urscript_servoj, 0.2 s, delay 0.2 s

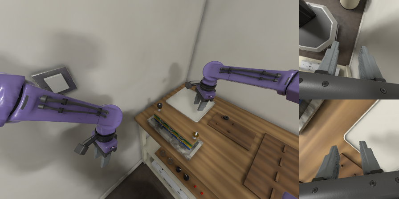R joints 136 39 34 88 -29 -85 137, 555 -296 996, 1 1 -100, 100 6 1, 40. L joints 161 1 24 128 0 -70 12, 315 179 962, -29 29 -91, 71 71 0, 39. Torso joints 725. Base. Head -3 43. Camera 133 -4 1447, 73 -4 -68, -5 -100 0
servoj([2.3687, 0.6823, 0.5906, 1.5407, -0.5032, -1.4783, 2.3828]) # right
rq_move(147) # right
servoj([2.8140, 0.0111, 0.4209, 2.2308, 0.0071, -1.2228, 0.2091]) # left
rq_move(149) # left
set_torso([0.725])
set_base([0.000, 0.000, 0.0000])
set_head([-0.0520, 0.7494])

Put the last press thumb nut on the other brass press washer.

servoj([2.3262, 0.8853, 0.5221, 1.4093, -0.5934, -1.5196, 2.1561]) # right
servoj([2.8130, 0.0098, 0.4213, 2.2299, 0.0071, -1.2228, 0.2096]) # left
set_base([0.000, 0.000, -0.0006])
